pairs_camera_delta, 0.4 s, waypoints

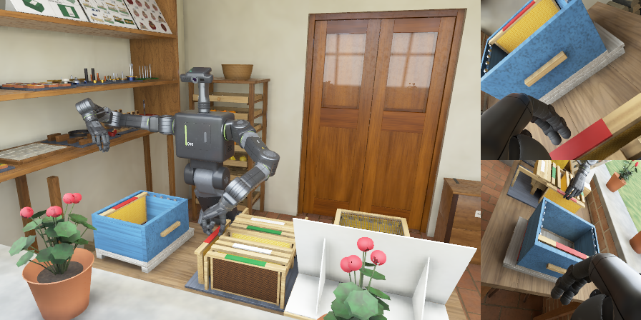R -668 -55 1675, -1 96 27, 74 19 -65, 28, tips 15 25 124, 23 67 126, 7 68 125, -10 40 66, -21 39 59. L -99 278 1326, 0 96 28, 93 10 -35, 27, tips 15 -26 124, 23 -68 126, 7 -68 125, -10 -40 66, -22 -40 59. Base. Camera 785, 1 -96 -27

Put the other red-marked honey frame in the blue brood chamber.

R: position x=+0 y=+0 z=+0 grip=-1 thumb thumb_x=+0 thumb_y=+0 thumb_z=+0 index index_x=+0 index_y=+0 index_z=+0 middle middle_x=+0 middle_y=+0 middle_z=+0 ring ring_x=+0 ring_y=+0 ring_z=+0 little little_x=-1 little_y=+0 little_z=-1 | L: position x=-1 y=+1 z=+1 rotation rx=+0.0 ry=-0.1 rz=+0.1 grip=-1 thumb thumb_x=+0 thumb_y=+0 thumb_z=+0 index index_x=-1 index_y=+0 index_z=+0 middle middle_x=+0 middle_y=+0 middle_z=+0 ring ring_x=+0 ring_y=+0 ring_z=+0 little little_x=+0 little_y=+0 little_z=-1 | base forward=+0 left=+0 turn_left=+0.0
